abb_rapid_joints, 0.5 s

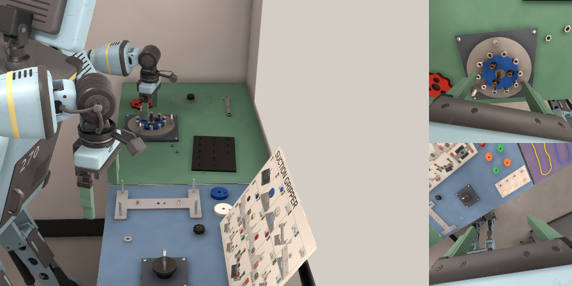R joints -1 136 35 96 132 -91 29, 435 -345 390, 0 0 -100, 0 -100 0, 110. L joints -40 56 65 114 75 -97 -7, 211 611 80, 0 1 -100, 0 -100 -1, 98. Torso joints 460. Base. Camera 833 -1208 1047, -18 85 -50, 97 23 4
T_ROB_R: MoveAbsJ [-0.9,135.5,35.0,96.0,132.3,-90.9,28.7], vmax, fine, tool0;
T_ROB_R: g_MoveTo 110.0;
T_ROB_L: MoveAbsJ [-40.3,56.3,65.3,114.3,75.3,-97.2,-6.8], vmax, fine, tool0;
T_ROB_L: g_MoveTo 97.8;
Set_torso [460.1];
Set_base [0.0,0.0,0.0];

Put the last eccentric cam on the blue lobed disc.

T_ROB_L: MoveAbsJ [-40.1,56.7,67.8,114.6,76.4,-99.8,-6.7], vmax, fine, tool0;
Set_base [-0.2,0.2,0.0];
